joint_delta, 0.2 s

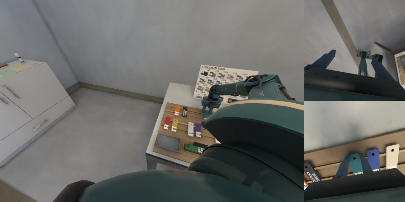R joints 66 78 -113 49 -60 53 14, 300 -695 31, -1 0 -100, -79 -62 1, 34. L joints 140 64 -123 105 113 -98 36, 405 340 400, 0 0 -100, 0 -100 0, 110. Torso joints 341. Base. Head -35 41. Camera 99 -48 612, 62 -43 -66, -57 -82 0

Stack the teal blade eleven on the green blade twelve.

R529527503541459512523496 B500500500
